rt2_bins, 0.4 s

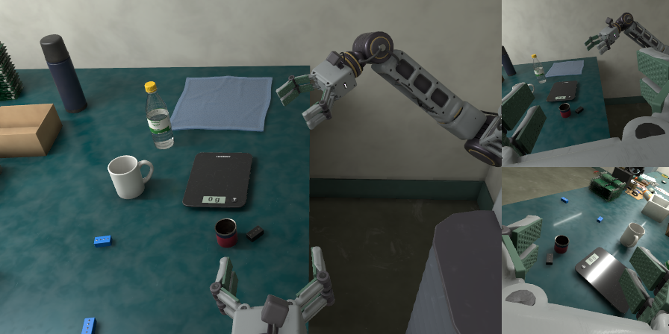R 488 -416 272, 77 52 -38, 56 -83 0, 100. L 502 86 359, 3 -100 -7, -98 -5 18, 112. Camera 459 469 879, 12 -74 -66, -99 -10 -7

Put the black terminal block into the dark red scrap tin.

0 152 181 82 97 167 141 82 128 128 128 128 128 128 0
